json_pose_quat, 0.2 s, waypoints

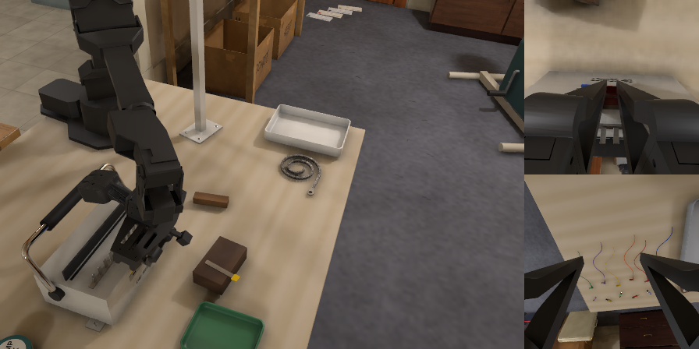R 396 -471 201, -1 -4 -100, 4 100 -4, 66. L 412 135 54, -21 -2 -98, 9 -100 0, 11. Camera 735 -211 631, -28 71 -65, 91 42 6
{"right": {"position": [0.396, -0.471, 0.201], "rotation": [0.006, -0.021, -1.000, 0.021], "gripper": 0.066}, "left": {"position": [0.412, 0.135, 0.054], "rotation": [0.004, 0.993, 0.046, -0.104], "gripper": 0.011}}

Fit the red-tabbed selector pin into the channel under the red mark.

{"left": {"rotation": [0.005, 0.993, 0.046, -0.106], "gripper": 0.001}}
